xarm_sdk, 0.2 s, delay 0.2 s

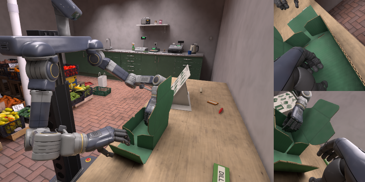R 466 -289 113, 42 41 -81, 51 64 58, 54, tips 14 12 124, 21 81 125, 4 81 125, -13 82 122, -27 84 110. L 513 28 46, -3 9 -100, 10 99 8, 29, tips 14 -25 124, 21 -69 125, 4 -69 125, -12 -70 121, -27 -72 109. Base. Camera 672 -700 503, -29 89 -34, 95 31 1
right.set_servo_cartesian([466.4, -289.5, 113.0, 144.6, 3.3, 138.9])
right.set_gripper_position(477)
right.move_thumb(14.5, 12.4, 124.1)
right.move_index(20.8, 81.1, 125.3)
right.move_middle(4.1, 81.5, 124.9)
right.move_ring(-12.6, 82.0, 121.8)
right.move_little(-27.4, 83.9, 109.7)
left.set_servo_cartesian([512.8, 28.0, 46.0, 175.3, -2.5, 174.3])
left.set_gripper_position(260)
left.move_thumb(14.3, -24.7, 123.9)
left.move_index(21.1, -69.1, 125.4)
left.move_middle(4.2, -69.1, 125.2)
left.move_ring(-12.2, -69.6, 121.2)
left.move_little(-27.2, -71.5, 109.2)
base.move(0.0, 0.0, 0.0)

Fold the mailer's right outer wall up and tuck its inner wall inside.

right.set_servo_cartesian([461.2, -303.6, 60.6, 138.1, 0.1, 134.0])
right.set_gripper_position(493)
right.move_thumb(14.6, 11.3, 124.0)
right.move_index(20.8, 81.9, 125.3)
right.move_middle(4.2, 82.3, 124.9)
right.move_ring(-12.6, 82.9, 121.8)
right.move_little(-27.0, 84.3, 109.7)
left.set_servo_cartesian([512.9, 24.1, 13.5, 175.4, -2.3, 174.3])
left.set_gripper_position(264)
left.move_thumb(14.1, -24.7, 124.0)
left.move_index(21.1, -68.8, 125.2)
left.move_middle(4.3, -69.2, 125.2)
left.move_ring(-12.2, -69.7, 121.2)
left.move_little(-27.2, -71.7, 109.3)
